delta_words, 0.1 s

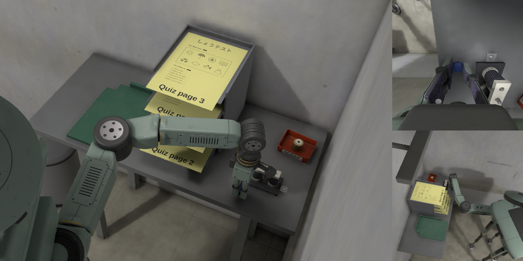R 196 1143 780, 1 100 0, 40 0 92, 21. Base. Camera 1982, 4 75 66, 100 -5 0

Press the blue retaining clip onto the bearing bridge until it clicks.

R right 3 up 42 away 2 close 21 B500500500
